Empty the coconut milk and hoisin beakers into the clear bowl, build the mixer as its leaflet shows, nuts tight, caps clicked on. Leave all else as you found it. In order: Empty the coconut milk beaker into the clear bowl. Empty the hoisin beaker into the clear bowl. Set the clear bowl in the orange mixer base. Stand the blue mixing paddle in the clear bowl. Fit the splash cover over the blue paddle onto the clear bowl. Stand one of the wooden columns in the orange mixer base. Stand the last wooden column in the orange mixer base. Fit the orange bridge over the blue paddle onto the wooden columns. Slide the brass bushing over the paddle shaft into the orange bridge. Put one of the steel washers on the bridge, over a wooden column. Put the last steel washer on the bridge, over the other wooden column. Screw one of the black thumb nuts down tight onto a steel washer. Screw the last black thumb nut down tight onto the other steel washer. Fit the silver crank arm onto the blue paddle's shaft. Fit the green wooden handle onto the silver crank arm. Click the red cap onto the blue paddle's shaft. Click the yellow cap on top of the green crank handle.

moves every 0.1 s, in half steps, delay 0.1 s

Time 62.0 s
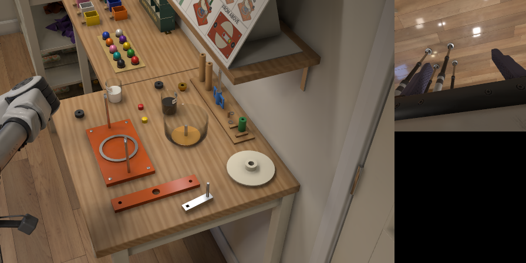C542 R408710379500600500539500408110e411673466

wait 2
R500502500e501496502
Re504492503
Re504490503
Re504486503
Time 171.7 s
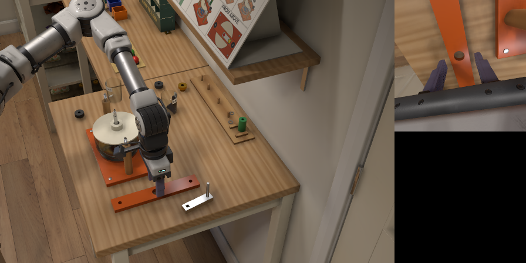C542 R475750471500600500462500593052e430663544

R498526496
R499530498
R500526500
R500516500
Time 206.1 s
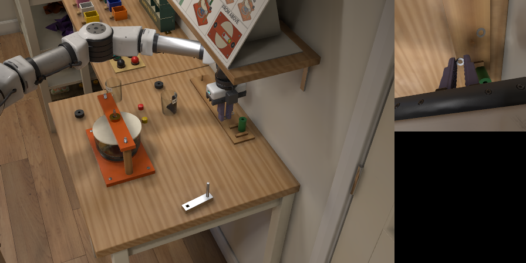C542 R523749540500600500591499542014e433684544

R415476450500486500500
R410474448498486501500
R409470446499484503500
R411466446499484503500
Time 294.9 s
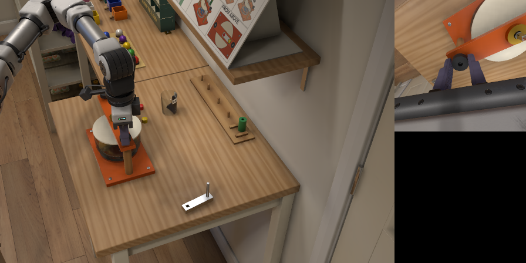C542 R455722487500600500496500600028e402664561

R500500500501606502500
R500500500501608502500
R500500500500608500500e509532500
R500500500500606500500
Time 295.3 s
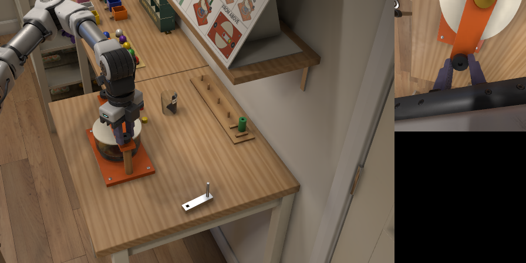C542 R455722487500600500567500574028e404670561

R500500500500606500500
R500500500500606500500
R500500500500608500500e498498501
R499500498500608500500e499488498
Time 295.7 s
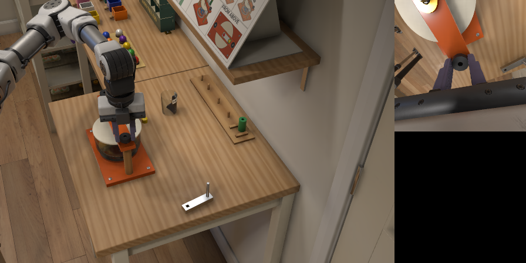C542 R455722487500600500600500506028e405676561

R499500498500606500500
R499500498500606500500
R499500498500606500500e501492497
R499500498501608502500e498484501
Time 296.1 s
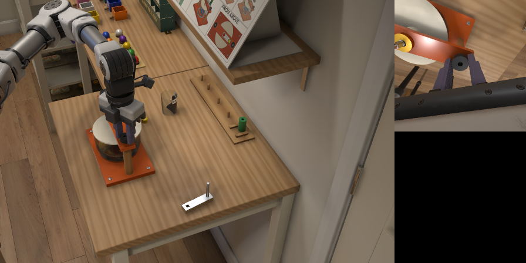C542 R455722487501600500576500435028e405676561

R500500500501608502500
R500500500501608502500
R500500500500606500500e499492498
R500500500500600500500e494480501
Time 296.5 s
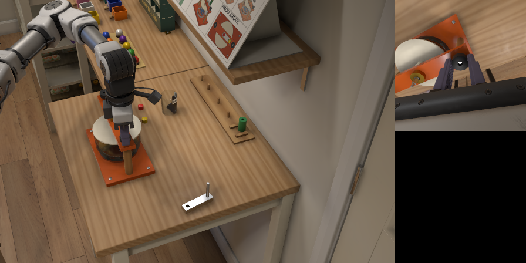C542 R455722487500600500508500400027e406676561

R500500500500590500500
R500500500500568500500
R500500500500542500500
R500500500500522500500
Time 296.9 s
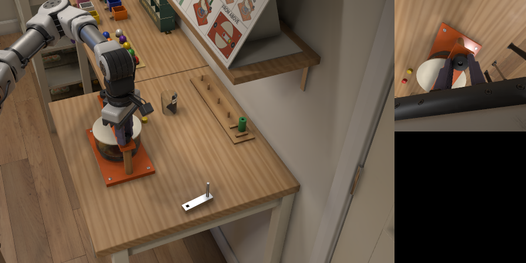C542 R455722487501600500455500411028e405675561

hold
hold
R500500500500514500500
R500500500500526500500
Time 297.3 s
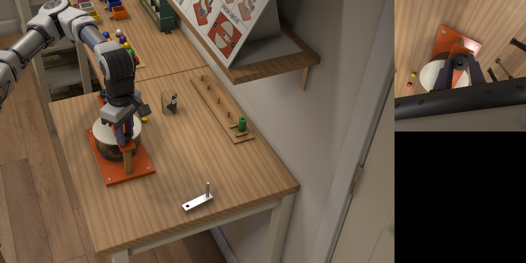C542 R455722487501600500450500413028e405676561

R500500500500532500500
R500500500500530500500
R500500500500520500500
hold
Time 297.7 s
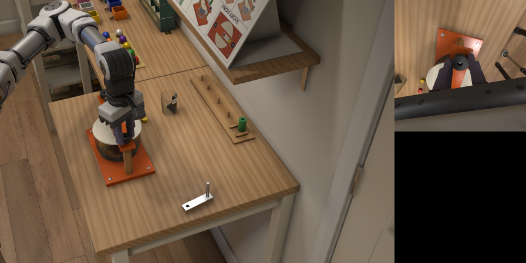C542 R455722487501600500434500425029e405677561

hold
R500500500500502500517
hold
hold
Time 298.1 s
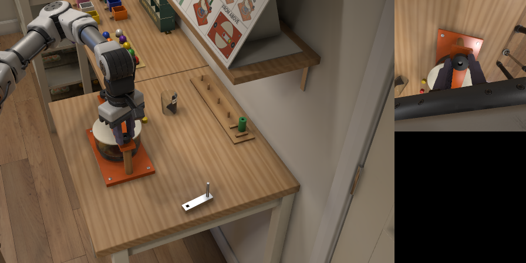C542 R455722487501600500434500425029e406677561

hold
hold
hold
hold
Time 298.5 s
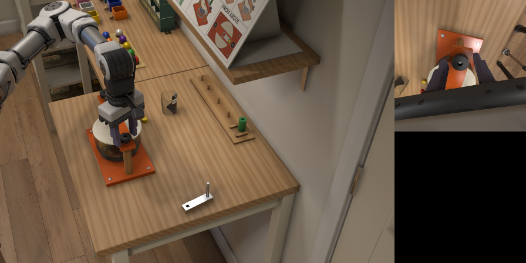C542 R455722487501600500433500426046e406677561

hold
R500490500
R501480497501498502500
R512474492503490501500
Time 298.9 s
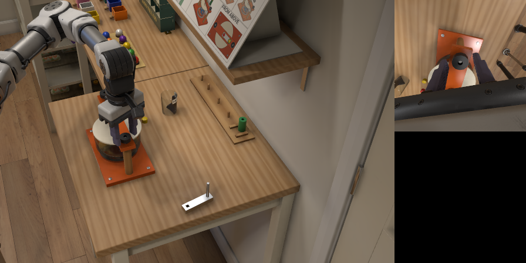C542 R455721487501600500433500426046e406677561

R525476483503480501500
R546488471500462500500
R564502462500444500492
R576520456500432500500
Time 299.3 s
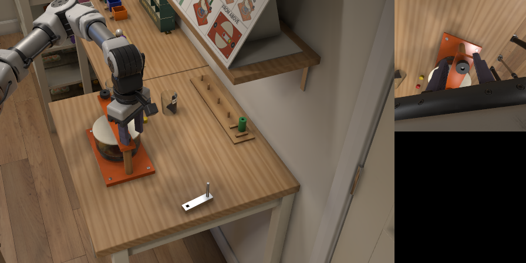C542 R462717483500600501450501414046e412672558

R581536456499428498500
R581550460499428498500
R576560465501432497500
R573566467501440497500
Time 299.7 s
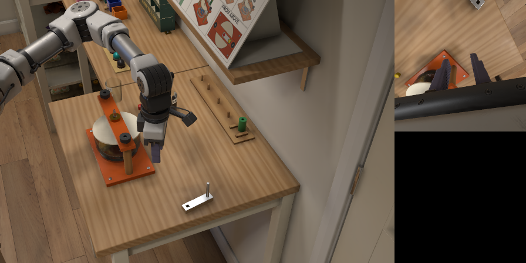C542 R479725474499600501499501400038e427670549

R573568467499446498500
R572568469499454498500
R568566471499460498500
R557558475499468498500
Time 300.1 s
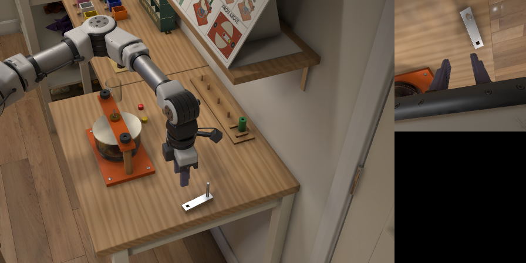C542 R494739467499600501536501407038e438676539

R546546480501474497500
R533532486501482497500
R520520490499488498500
hold
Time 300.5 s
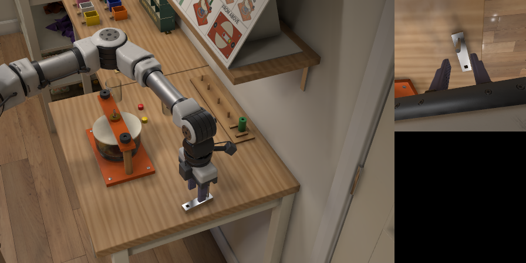C542 R502748463499600501551501414038e445681531

R502502499
hold
hold
R500508500
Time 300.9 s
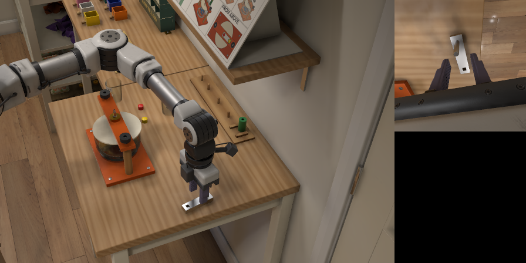C542 R503749462500600500553501415038e445682531

R499516498
R499526498
R500532500500498500500
R500530500
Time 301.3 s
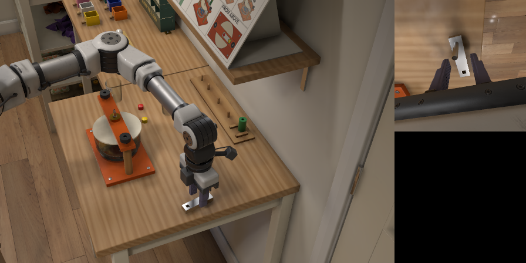C542 R503753462500600500553500415038e445683531

R500520500
hold
R500502500
R500500500500500500462
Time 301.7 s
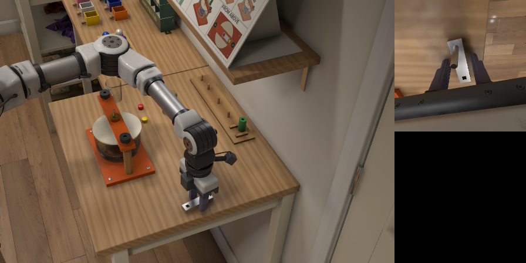C542 R503756462500600500553500415038e445685530

R500502500
hold
hold
hold
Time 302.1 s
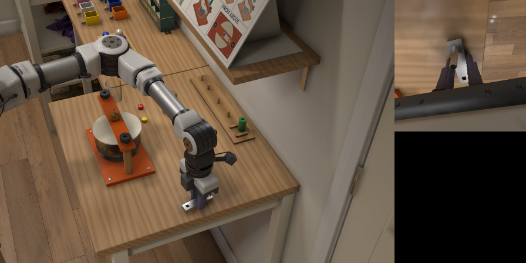C542 R503756462500600500553500415021e445685530

hold
hold
hold
R498488501
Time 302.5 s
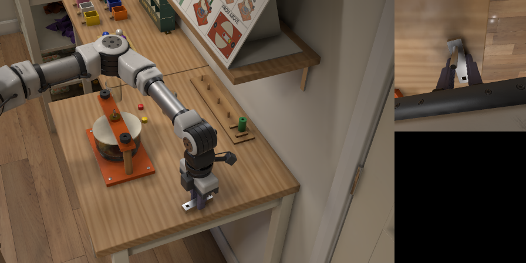C542 R503756462500600500553500415021e445685530

R494474505500496500500
R478458519500486500500
R461446535500474500500e467476541
R446438549500466500500e451474555
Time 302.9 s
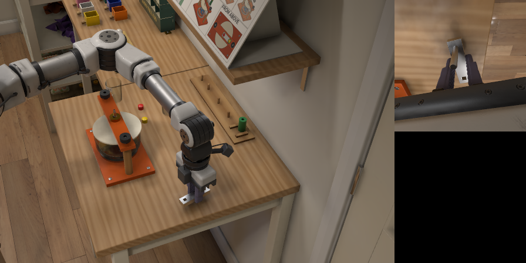C542 R500750465500600500559500419021e444683533

R438434555500460500500
R432432558501458502500
R432432556501458502500
R432432556501456502500
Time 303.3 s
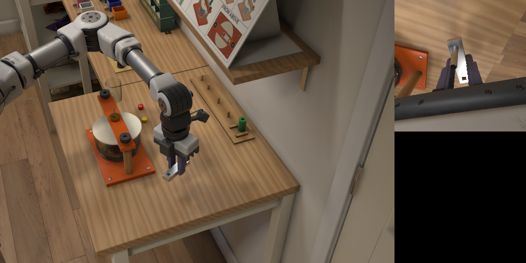C542 R487736476500600500580500439021e432676545

R432434556499456503500
R430434557499456503500
R429436555500454500500
R426440558500452500500
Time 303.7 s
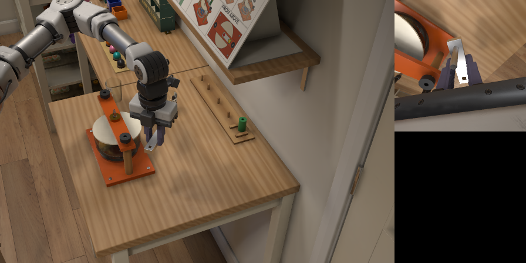C542 R473722488500600500595500468021e416668555

R426446563501452502500
R424458568499450503500
R424470573499448503500
R425486579500446500500
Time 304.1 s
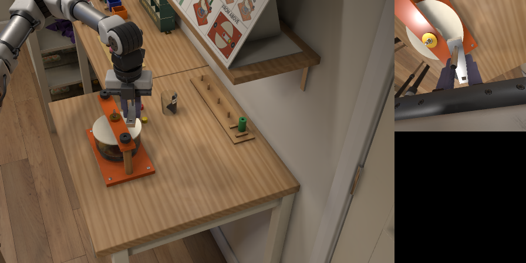C542 R457712502500600500600500503021e395661563

R429496577500448500500
R439502567500456500500
R452502552501466502500
R470506535501478502500
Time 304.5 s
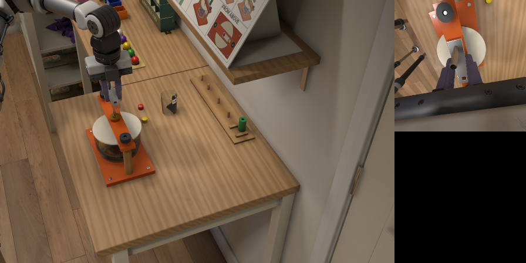C542 R444711517500600500593500537021e370661565

R483508520500488500500
R493506508500494500500
hold
hold
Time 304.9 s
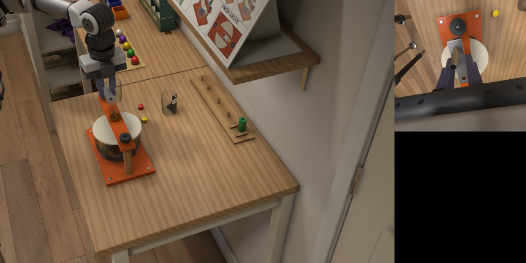C542 R440713521500600500589500545021e362662565

R504500498500504500500
R508502494500508500500
R512504488500512500500
R513506485500516500500
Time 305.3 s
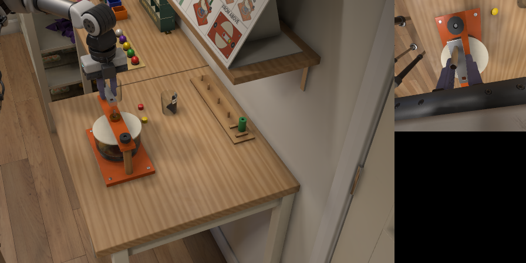C542 R441713520500600500591500542021e363662565

R510504488500514500500
R507502492500508500500
R503504496
R501508497497502499500
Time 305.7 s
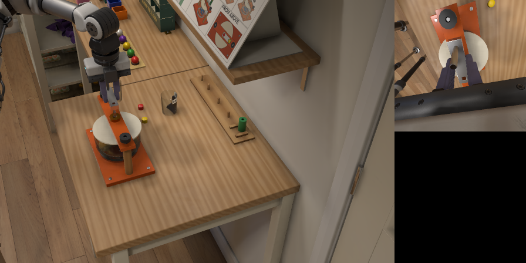C542 R443714518500600500594500534021e367663566

R499510498
R500512500500500500500
R500512500
R500512500
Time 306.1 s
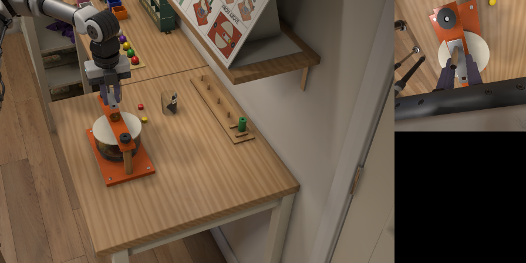C542 R443716517500600499594500534021e367664566

R500510500
R500508500
hold
hold
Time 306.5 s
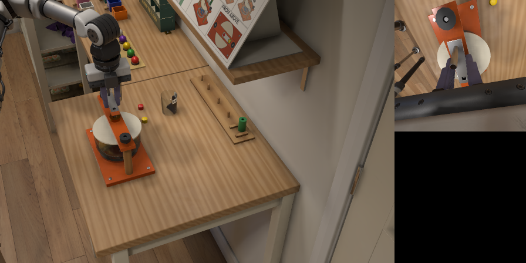C542 R443718517500600500594500534021e367665566

hold
hold
hold
hold
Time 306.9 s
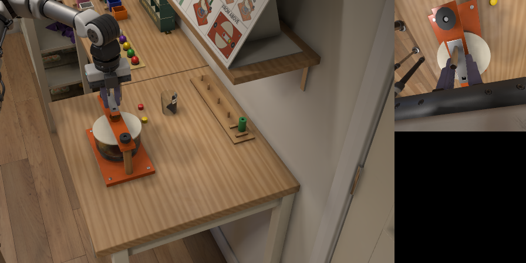C542 R443718517500600500594500534021e367665566

hold
R498506501500498500500
R498512501500494500500
R498514501500494500500
